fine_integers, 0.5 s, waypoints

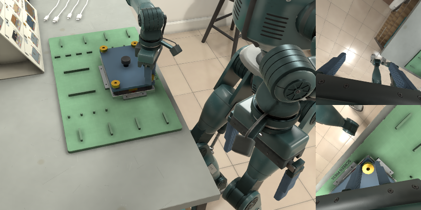R 325 -197 69, 0 1 -100, 78 63 0, 34. L 489 343 319, 0 0 -100, 0 -100 0, 110. Base. Camera 864 553 842, -44 -57 -70, -81 58 3
32515,-19721,6883,-13552,-28287,-77,3360,48859,34335,31894,31416,5,1,11000,0,0,0

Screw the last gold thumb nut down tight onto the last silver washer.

32494,-19752,6480,4763,-31052,-16,3360,48828,34280,31921,31424,0,4,11000,-6,8,1
